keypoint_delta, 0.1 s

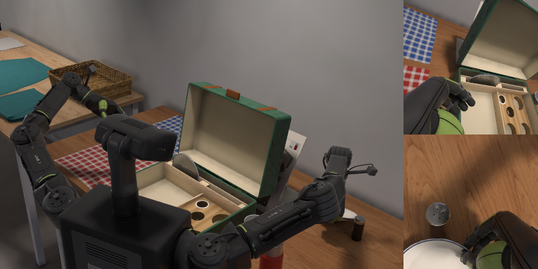R 444 956 1282, 10 86 50, -18 51 -84, 0, tips 18 44 124, 22 56 125, 4 53 124, -12 48 120, -28 52 109. L -290 746 1520, 49 47 -74, -63 -40 -67, 50, tips 15 -14 124, 21 -79 126, 4 -80 125, -12 -80 122, -27 -82 109. Base. Camera 1021, 0 46 89, 100 -1 0

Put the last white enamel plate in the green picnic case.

R502481506497506494495508485t501535479i497479490m501490495r500499500l500500500 L500500500497499498503502504t500500500i500500500m500499500r500500500l500500500 B500500500
